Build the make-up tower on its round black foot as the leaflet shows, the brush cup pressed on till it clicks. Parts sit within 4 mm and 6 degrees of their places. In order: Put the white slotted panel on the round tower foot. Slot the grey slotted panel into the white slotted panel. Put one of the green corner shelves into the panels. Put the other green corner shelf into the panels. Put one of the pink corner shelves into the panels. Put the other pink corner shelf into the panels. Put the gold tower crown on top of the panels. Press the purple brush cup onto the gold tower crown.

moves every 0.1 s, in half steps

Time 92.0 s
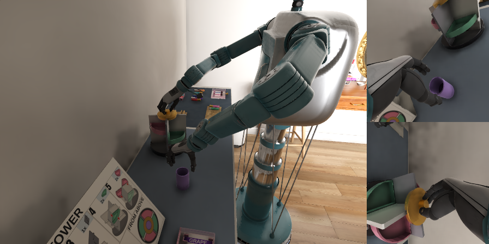C530 R478614477475590536415497448021t515529624i524564625m507565625e550563533 L496640404500600500590500457075t515498625i524408625m507408625e552542352

Rt500504499i500498500m500497499
Rt500499500i500501500m500501500
Ri500502500
Rt500499500i500502500m500502500
Rt500498500i500503500m500502500
Rt500495500i500506500m500505500
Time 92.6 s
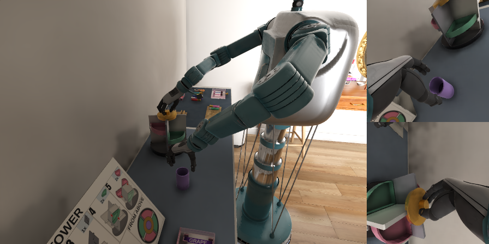C530 R478615477474590536415497448025t515527624i524566625m506568625e549562533 L496640404500600500590500457075t515498625i524408625m507408625e552542352

R500502500i500507500
Ri500507500
Ri500506501
hold
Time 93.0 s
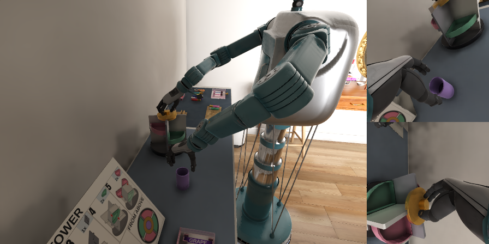C530 R478615477474590536415497448036t515522624i523574625m506572625e549562533 L496640404500600500590500457075t515498625i524408625m507408625e552542352

Rt501499500
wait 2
R500486500t500493500i500508500m500506500 L501516498t500497500i500504500m500504500
R499470502t500488500i500515499m500512500 L503532499
R501460517491498503500t500484500i500515499m500516500 L502544501498502499500t500497500
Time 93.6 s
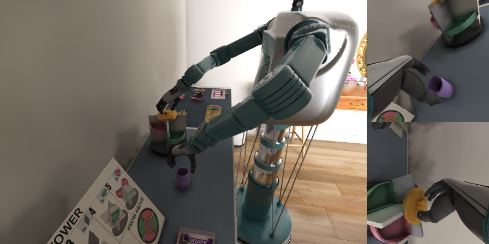C530 R478612477475590536415497448049t515516624i524582625m507578625e549561534 L497643404500600500590500457070t515496625i524411625m507411625e551544353

R507462538481496506500t500482500i500514500m500517500 L500548500t500492500i499504500m499504499
R512466567472494508500t500482500i500513500m500517500 L499544502t500499500i500501500m500501500
R517472590466494508500t500483499i500513500m500517500 L500534500t500495500i500504500m500504500
R521478604463494509500e563508636 L500518500t501483499i499510500m500510499
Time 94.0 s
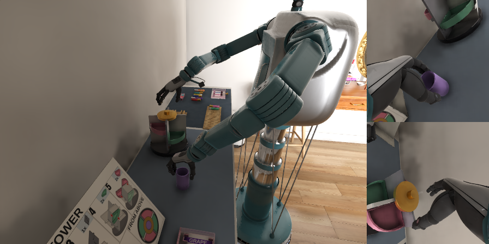C530 R480605489469593518417482447093t515493624i524601625m507600626e554562555 L497652404501600500590499457063t515492625i524414625m507414625e550551356

R523482609463494511500i500504500e575500630 Lt500497500i500505500m500505500
R523486611465492512500i500501500 Lt500498500i500505500m500505501
R521490610465492510500t500499500 Lt500493499i500504500m500503500
R519492601468494508500 Lt502476495i499511498m500510497
